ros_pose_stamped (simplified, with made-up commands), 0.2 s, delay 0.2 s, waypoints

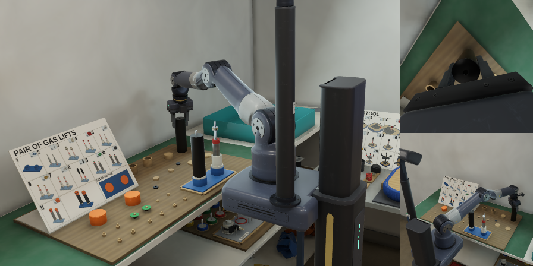R 713 -311 964, 18 -11 -98, -49 -87 1, 50. Base. Camera -616 1249 1589, 58 -75 -31, -80 -60 -6
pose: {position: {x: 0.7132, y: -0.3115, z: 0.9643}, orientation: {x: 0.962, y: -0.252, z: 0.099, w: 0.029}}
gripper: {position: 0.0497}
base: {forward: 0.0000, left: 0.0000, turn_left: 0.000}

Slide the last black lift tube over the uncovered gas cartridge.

pose: {position: {x: 0.7110, y: -0.3107, z: 1.0028}, orientation: {x: 0.962, y: -0.251, z: 0.101, w: 0.029}}
gripper: {position: 0.0398}
base: {forward: 0.0003, left: 0.0000, turn_left: 0.000}
